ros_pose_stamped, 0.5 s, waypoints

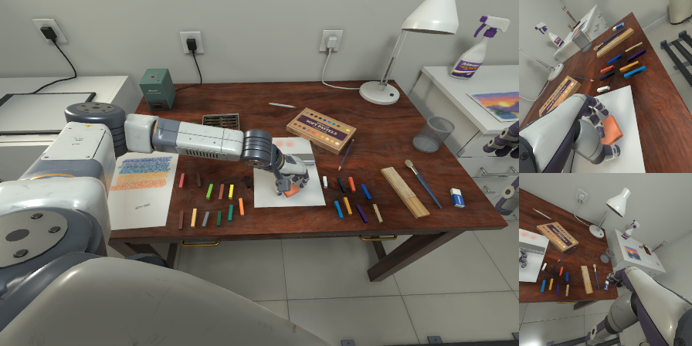R 449 -168 1080, 0 0 -100, 100 0 0, 96, tips 15 -12 123, 21 106 124, 4 106 125, -13 107 122, -28 104 102. L 507 139 766, 0 0 -100, -81 59 0, 37, tips 15 -9 125, 21 -84 126, 5 -39 108, -12 -84 122, -17 -32 72. Base. Camera 117 36 1325, 55 30 -78, 47 -88 0
right_pose: {position: {x: 0.4493, y: -0.1681, z: 1.0804}, orientation: {x: -0.707, y: -0.707, z: 0.000, w: 0.000}}
right_gripper: {position: 0.0960}
right_thumb: {thumb_x: 0.0150, thumb_y: -0.0120, thumb_z: 0.1231}
right_index: {index_x: 0.0211, index_y: 0.1056, index_z: 0.1242}
right_middle: {middle_x: 0.0040, middle_y: 0.1063, middle_z: 0.1253}
right_ring: {ring_x: -0.0125, ring_y: 0.1067, ring_z: 0.1216}
right_little: {little_x: -0.0281, little_y: 0.1044, little_z: 0.1022}
left_pose: {position: {x: 0.5074, y: 0.1391, z: 0.7663}, orientation: {x: -0.452, y: 0.892, z: -0.002, w: 0.000}}
left_gripper: {position: 0.0370}
left_thumb: {thumb_x: 0.0150, thumb_y: -0.0093, thumb_z: 0.1247}
left_index: {index_x: 0.0211, index_y: -0.0839, index_z: 0.1256}
left_middle: {middle_x: 0.0050, middle_y: -0.0388, middle_z: 0.1076}
left_ring: {ring_x: -0.0124, ring_y: -0.0841, ring_z: 0.1220}
left_little: {little_x: -0.0174, little_y: -0.0325, little_z: 0.0721}
base: {forward: 0.0000, left: 0.0000, turn_left: 0.000}

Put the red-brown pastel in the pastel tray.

left_pose: {position: {x: 0.5073, y: 0.1389, z: 0.7981}, orientation: {x: -0.452, y: 0.892, z: -0.002, w: 0.000}}
left_gripper: {position: 0.0372}
left_thumb: {thumb_x: 0.0151, thumb_y: -0.0091, thumb_z: 0.1247}
left_index: {index_x: 0.0211, index_y: -0.0843, index_z: 0.1256}
left_middle: {middle_x: 0.0050, middle_y: -0.0387, middle_z: 0.1075}
left_ring: {ring_x: -0.0123, ring_y: -0.0846, ring_z: 0.1220}
left_little: {little_x: -0.0173, little_y: -0.0327, little_z: 0.0721}
base: {forward: 0.0001, left: -0.0001, turn_left: 0.000}
